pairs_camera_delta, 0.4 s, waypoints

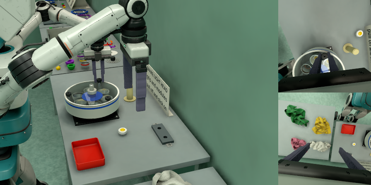R -15 7 972, 0 88 47, -27 -45 85, 128. L -202 -66 1707, 0 88 47, 98 -9 17, 25. Camera 866, 0 -88 -47

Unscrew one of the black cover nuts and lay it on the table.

R: position x=+0 y=+1 z=+0 | L: position x=+0 y=+0 z=+0 rotation rx=+0.0 ry=-20.5 rz=-10.9 grip=+10
